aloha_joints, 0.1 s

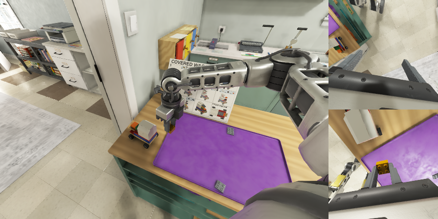R joints 87 48 -99 107 -95 80 33, 422 -196 156, -1 0 -100, 46 -89 0, 30. L joints 133 63 -103 109 -63 108 -132, 359 291 422, 0 0 -100, 0 100 0, 110. Torso joints 460. Base. Head -24 42. Camera 116 -34 560, 68 -30 -67, -41 -91 0
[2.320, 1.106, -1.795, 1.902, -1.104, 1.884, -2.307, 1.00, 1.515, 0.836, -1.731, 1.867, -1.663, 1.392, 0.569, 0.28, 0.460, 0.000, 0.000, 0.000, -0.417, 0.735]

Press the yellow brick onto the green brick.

[2.320, 1.107, -1.796, 1.903, -1.104, 1.882, -2.308, 1.00, 1.551, 0.672, -1.708, 1.681, -1.604, 1.425, 0.504, 0.00, 0.461, 0.000, 0.000, 0.000, -0.417, 0.734]
